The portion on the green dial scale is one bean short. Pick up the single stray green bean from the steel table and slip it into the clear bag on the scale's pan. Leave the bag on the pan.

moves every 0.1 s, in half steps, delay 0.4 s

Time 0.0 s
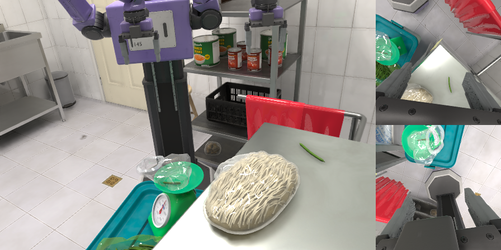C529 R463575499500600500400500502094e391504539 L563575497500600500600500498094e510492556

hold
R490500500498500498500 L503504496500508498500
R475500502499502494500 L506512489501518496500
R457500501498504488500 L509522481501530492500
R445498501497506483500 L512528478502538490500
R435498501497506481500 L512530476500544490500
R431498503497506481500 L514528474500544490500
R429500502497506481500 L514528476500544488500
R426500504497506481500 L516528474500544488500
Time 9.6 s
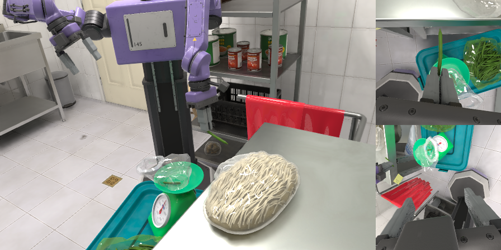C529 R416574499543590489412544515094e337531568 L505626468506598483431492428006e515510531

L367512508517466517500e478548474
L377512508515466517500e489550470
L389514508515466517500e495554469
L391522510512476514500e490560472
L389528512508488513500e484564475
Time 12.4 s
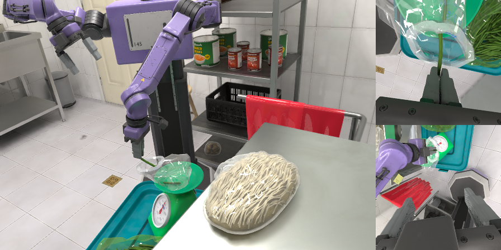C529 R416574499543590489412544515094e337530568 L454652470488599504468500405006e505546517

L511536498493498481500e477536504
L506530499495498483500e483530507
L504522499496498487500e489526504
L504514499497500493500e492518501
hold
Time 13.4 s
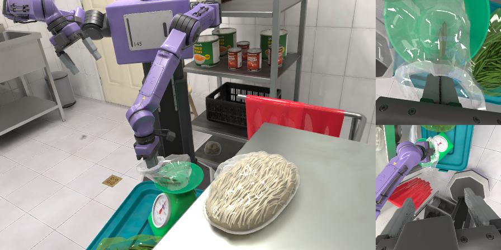C529 R416574499543590489412544515094e337530568 L463667469507600498470500405006e499556518

hold
hold
L500500500500500500511
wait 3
L500492502
L498478502498500498500e506482499
L496460501499500496500e512472498
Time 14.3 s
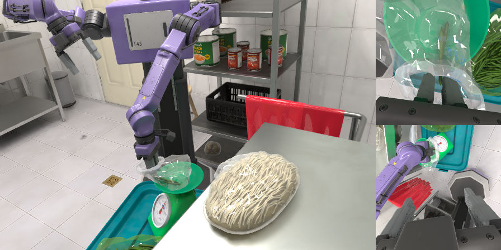C529 R416574499543590489412544515094e337530568 L462667469507600498470500405017e499556518

L494446501497500493500e513468496
L493430503497500491500e512452502
L491416505497500491500e512444504
L491408505497500491500e507440507
L491408505497500491500e502442511
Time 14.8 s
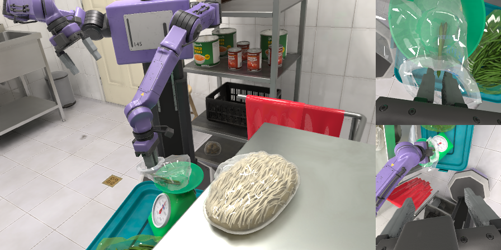C529 R416574499543590489412544515094e337530568 L462661469509600497470500405017e501552517

L491418505497500491540e494452511
L493432503497500491540e494462511
L495454503499500494540
L498476502501500496540
R500500500 L498492500500500500535
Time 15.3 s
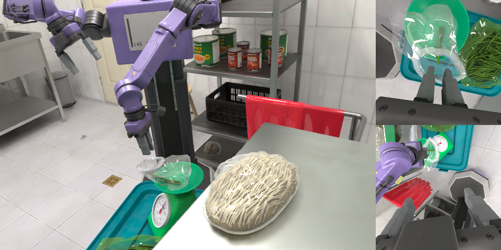C529 R416574499543590489412544515094e337530568 L460641470516599494470499405019e502539519

L500498498500500500500
hold
hold
hold
hold
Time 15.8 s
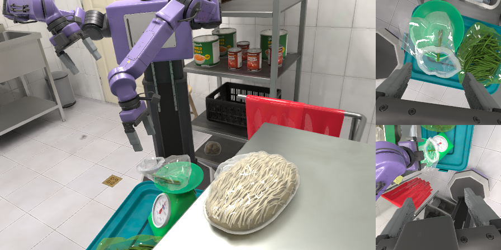C529 R416574499543590489412544515094e337530568 L459635470518598494469500405093e501536520

hold
hold
hold
hold
hold
